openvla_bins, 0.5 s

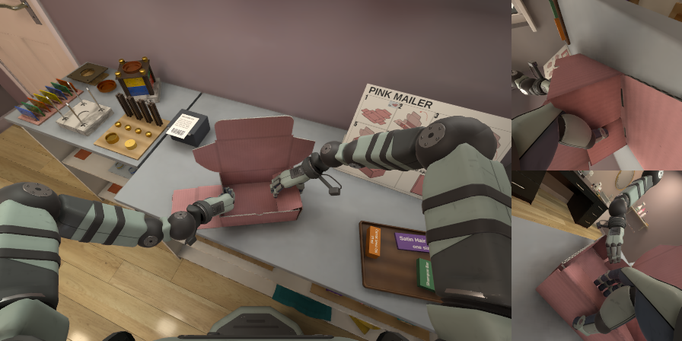R 99 73 756, -7 58 81, -99 3 -11, 58, tips 14 5 105, 18 76 105, 4 76 105, -10 74 102. L -101 81 766, -8 -33 94, -100 8 -5, 0, tips 12 -34 104, 17 -44 106, 2 -43 105, -10 -43 102. Base. Head 0 54. Camera 710, 0 -58 -81

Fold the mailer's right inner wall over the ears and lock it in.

133 129 133 128 134 124 137 128 128 128 128 128 129 128 128 128 128 128 128 128 128 128 128 128 128 0 128 128 128 128 128 128 128 128 128 128 128 128 128 128 128 128 128
